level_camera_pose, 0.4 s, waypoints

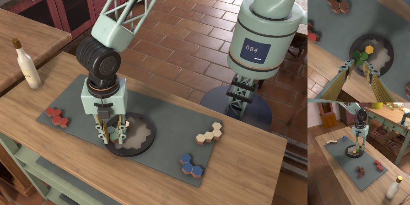R -139 739 517, 0 100 0, 100 0 0, 37. Camera 787, 0 74 68, 100 0 0
R465685379500600500600500500037

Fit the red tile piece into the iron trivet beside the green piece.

R465682379500600500600500500037
